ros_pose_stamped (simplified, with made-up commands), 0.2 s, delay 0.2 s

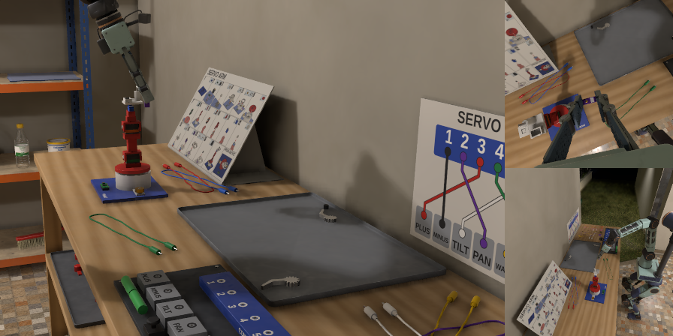R 506 190 307, 41 -8 -91, -18 -98 1, 30. Base. Camera 91 -1402 540, 39 88 -25, 91 -40 1
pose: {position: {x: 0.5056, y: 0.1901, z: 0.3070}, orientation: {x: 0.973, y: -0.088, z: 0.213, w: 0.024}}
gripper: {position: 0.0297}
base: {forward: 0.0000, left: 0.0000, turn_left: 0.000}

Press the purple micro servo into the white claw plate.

pose: {position: {x: 0.4772, y: 0.2993, z: 0.3274}, orientation: {x: 0.977, y: -0.025, z: 0.211, w: 0.009}}
gripper: {position: 0.0000}
base: {forward: 0.0000, left: -0.0001, turn_left: 0.000}
